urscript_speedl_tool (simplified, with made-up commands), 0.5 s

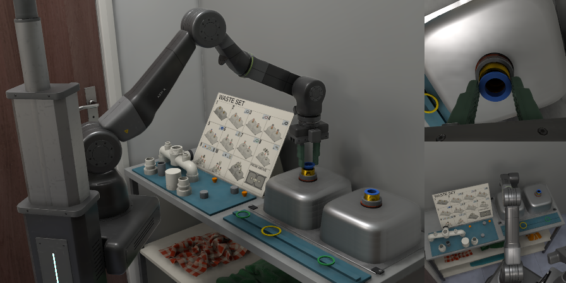R 266 617 1555, 0 100 0, 94 0 34, 38. Base. Camera 781, -2 33 95, 100 5 0

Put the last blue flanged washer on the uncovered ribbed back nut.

speedl(in_tool([0.002, -0.002, 0.006, 0.00, 0.00, 0.00]), a=5)
rq_move(183)
set_base([0.000, 0.000, 0.000])
